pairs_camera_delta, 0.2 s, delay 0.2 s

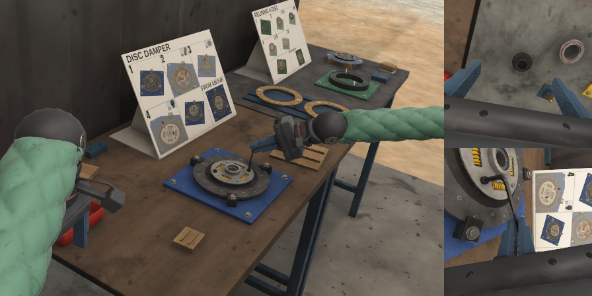R 92 -2 1334, -90 25 35, -37 -85 -37, 4. L -246 173 726, -12 87 48, -32 43 -85, 110. Camera 707, 12 -87 -48

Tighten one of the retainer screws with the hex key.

R: position x=+21 y=+8 z=-7 rotation rx=-2.5 ry=+14.8 rz=+8.0 grip=-4 | L: position x=+0 y=+0 z=+0 rotation rx=+0.0 ry=+0.0 rz=+0.0
